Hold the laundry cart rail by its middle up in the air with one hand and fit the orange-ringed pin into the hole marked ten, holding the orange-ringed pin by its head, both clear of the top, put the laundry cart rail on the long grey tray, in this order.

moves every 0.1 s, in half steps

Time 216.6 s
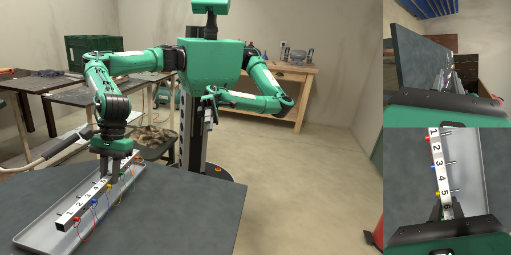C524 R444609394493596474404500528025e408543492 L516581440489520403471406483021e609585524

R477540511e494512504
R471536513
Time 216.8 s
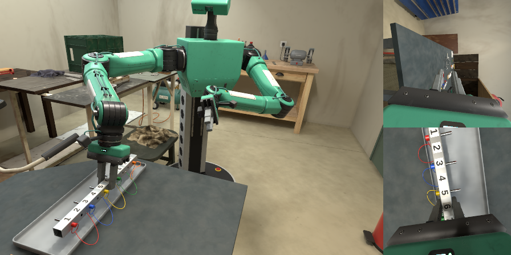C524 R441615395493596475404500528025e407545493 L516581440489520403471406483021e609585524

R470526512497500501500
R469518514
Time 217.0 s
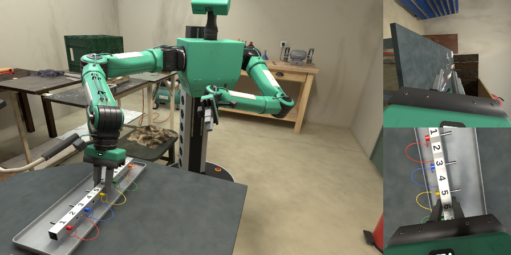C524 R438618396492596474404500528025e405546494 L516581440489520403471406483021e609585524

R471512515
R469508514
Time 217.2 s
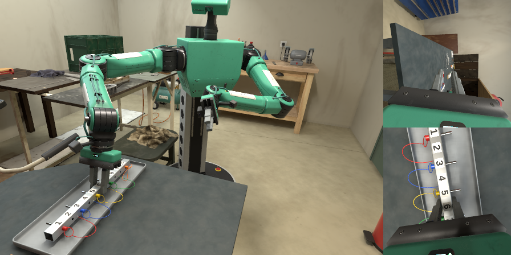C524 R433620397492596474404500528025e403547496 L516581440489520403471406483021e609585524

R470506512
R474504512
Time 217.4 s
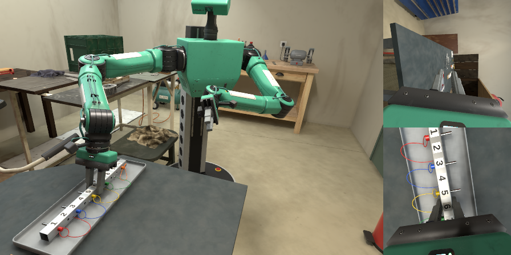C524 R431621398492596474404500528025e401547497 L516581440489520403471406483021e609585524

R481502511
R488498505
